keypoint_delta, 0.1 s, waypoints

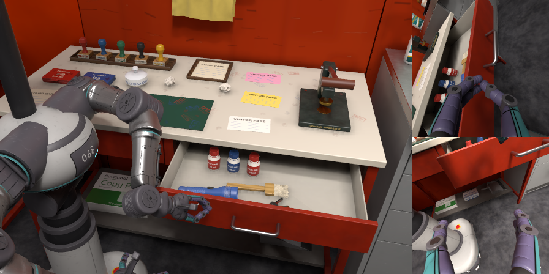R -131 705 506, 32 51 79, 88 14 -45, 83, tips 0 -50 96, 8 49 97, -8 49 97. L 0 650 621, 76 53 38, -15 71 -68, 0, tips 0 5 96, 8 -3 97, -8 -2 97. Camera 757, 0 58 81, 100 0 0

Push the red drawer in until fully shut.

R500500500 L487556508506492502506484506t500473476i500524482m500524482
